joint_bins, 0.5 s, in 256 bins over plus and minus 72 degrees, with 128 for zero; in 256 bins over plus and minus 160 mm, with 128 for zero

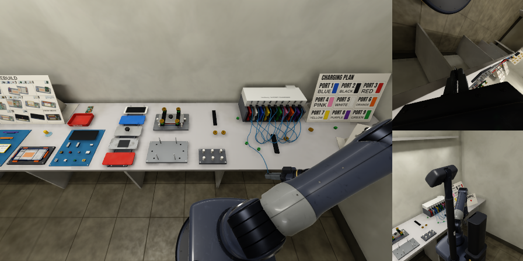R joints 64 67 91 39 66 49, 311 -219 781, 29 71 -64, -66 63 40, 6. Torso joints 523. Base. Head 0 52. Camera 15 152 1542, 61 0 -79, 0 -100 0

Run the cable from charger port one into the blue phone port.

91 100 121 72 133 170 0 128 128 128 128 128 128
